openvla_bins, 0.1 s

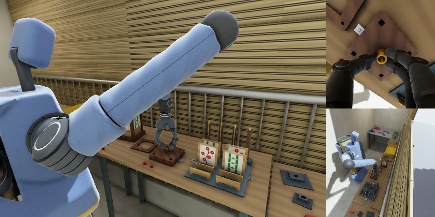R 20 215 1055, 4 95 31, 99 -9 14, 18, tips 0 -19 176, 15 20 178, -15 21 178. Base. Camera 595, -4 -95 -31

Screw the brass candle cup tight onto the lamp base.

128 128 128 128 162 140 5 128 130 126 128 126 127 128 126 127 128 128 128
